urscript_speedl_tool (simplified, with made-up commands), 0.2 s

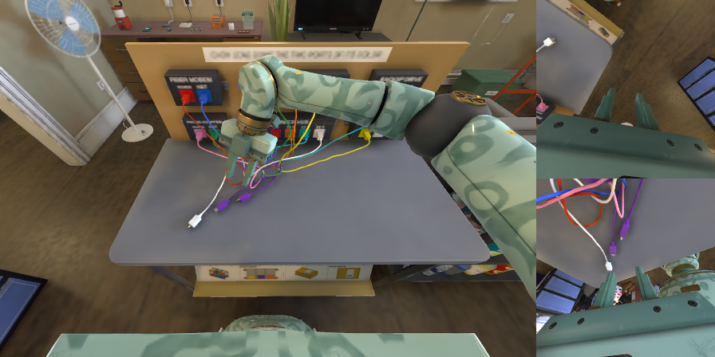R -72 344 283, -30 91 -29, 89 16 -42, 34. L -451 244 114, -7 98 20, -94 0 -35, 34. Base. Head 0 51. Camera 477, 0 78 63, 100 0 0

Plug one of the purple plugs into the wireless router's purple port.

right: speedl(in_tool([-0.009, -0.120, 0.184, -0.05, -0.32, 1.13]), a=5)
right: rq_move(176)
left: speedl(in_tool([0.000, 0.000, 0.000, 0.00, 0.00, 0.00]), a=5)
left: rq_move(176)
set_base([0.000, 0.000, 0.00])
set_head([0.00, 0.00])
